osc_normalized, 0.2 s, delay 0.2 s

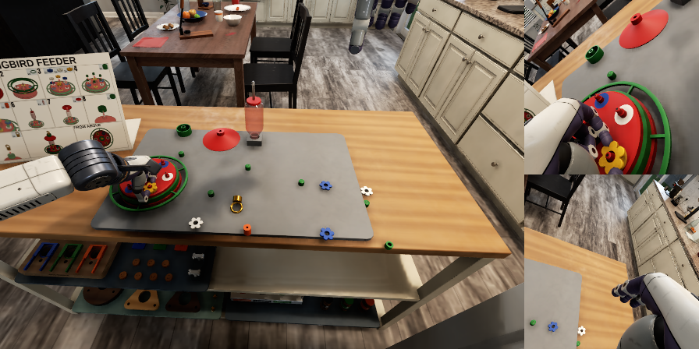R 500 -120 443, 0 0 -100, 91 -42 0, 96, tips 15 -12 123, 21 106 124, 4 106 125, -13 107 122, -28 104 102. L 540 317 49, 3 0 -100, -100 -6 -3, 16, tips 16 -22 106, 18 -62 108, 6 -45 65, -10 -43 57, -22 -42 52. Base. Head 2 46. Camera 130 4 544, 69 3 -72, 4 -100 0

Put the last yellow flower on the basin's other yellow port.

[0.000, 0.000, 0.000, 0.000, 0.000, 0.000, -1.00, 0.000, 0.000, 0.000, 0.000, 0.000, 0.000, 0.000, 0.000, 0.000, 0.000, 0.000, 0.000, 0.000, 0.000, 0.000, 0.000, 0.000, 0.000, 0.000, 0.000, 0.000, 0.66, 0.002, 0.017, 0.010, 0.000, -0.027, 0.014, 0.000, 0.000, 0.000, 0.000, 0.000, 0.000, 0.000, 0.000, 0.000, 0.000, 0.000, 0.000, 0.000, 0.000]
